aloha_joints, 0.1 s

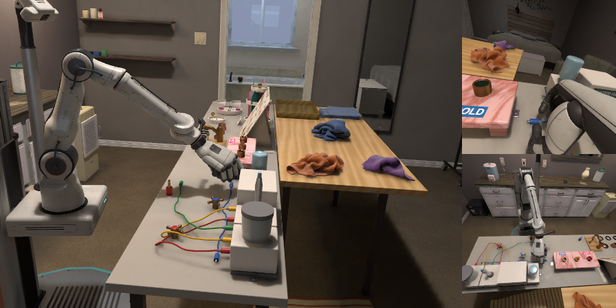R joints -6 10 118 -56 13 89, 690 70 35, 24 28 -93, 86 -51 7, 15, tips 24 41 155, 25 92 157, 9 62 105, -14 57 94, -30 56 84. Torso joints 350. Base. Camera 547 -1403 672, 9 94 -34, 100 -8 4
[-0.109, 0.168, 2.067, -0.986, 0.234, 1.550, 0.11, 0.024, 0.041, 0.155, 0.025, 0.092, 0.157, 0.009, 0.062, 0.105, -0.014, 0.057, 0.094, -0.030, 0.056, 0.084, 0.350, 0.000, 0.000, 0.000]

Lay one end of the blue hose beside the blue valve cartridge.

[-0.085, 0.234, 2.011, -0.723, 0.233, 1.302, 0.11, 0.024, 0.041, 0.155, 0.025, 0.092, 0.157, 0.009, 0.062, 0.105, -0.014, 0.057, 0.094, -0.030, 0.055, 0.084, 0.350, 0.000, 0.000, 0.000]
